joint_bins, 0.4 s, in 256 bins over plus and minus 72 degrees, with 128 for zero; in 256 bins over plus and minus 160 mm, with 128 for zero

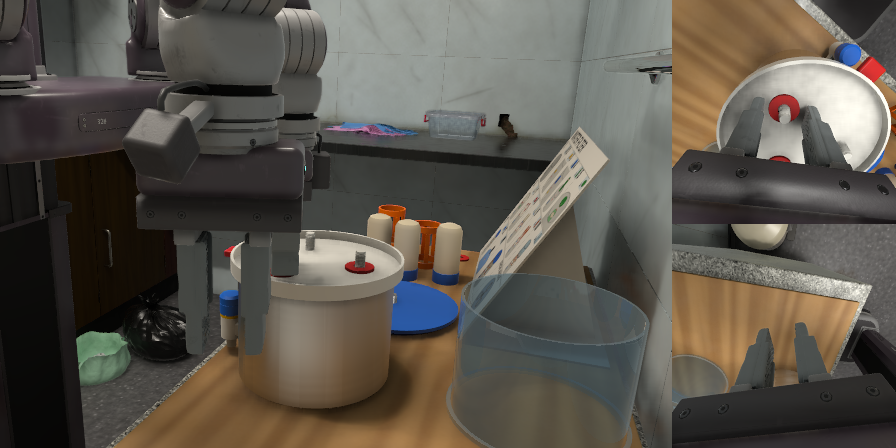R joints 26 38 21 81 0 39 -135, 470 -388 203, 0 -1 -100, -94 -33 0, 26. L joints -43 48 17 76 0 40 68, 408 -136 167, 0 1 -100, -41 91 1, 43. Torso joints 804. Base. Camera 636 -704 375, -28 92 -27, 95 30 4

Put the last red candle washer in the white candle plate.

128 128 128 128 128 128 128 69 136 113 129 139 127 129 117 115 128 128 128 128
